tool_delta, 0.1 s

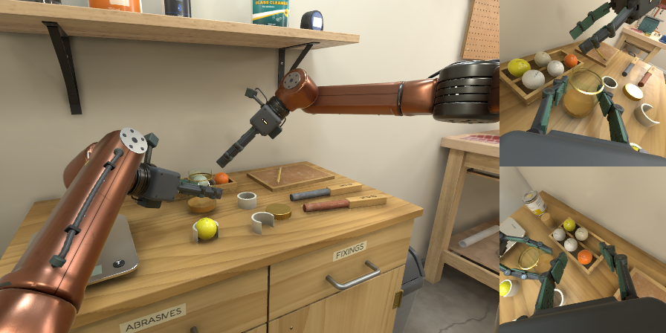R -62 203 759, -70 70 10, 15 0 99, 76. L -114 254 633, 53 41 74, 81 0 -58, 67. Camera 303, 0 29 96, 100 0 0

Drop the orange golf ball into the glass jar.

R492498513500500500481 L500500500500500500491
